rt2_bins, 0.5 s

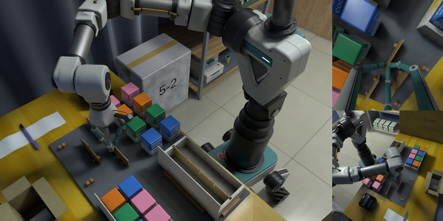R 580 -123 47, 0 0 -100, 99 16 0, 0, tips 0 -8 199, 4 3 199, -4 3 199. Base. Camera 708 423 822, -35 -56 -75, -84 54 -1

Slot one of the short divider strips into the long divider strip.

0 121 137 180 128 128 113 233 128 128 128 128 128 128 128 128 128 128 128 128
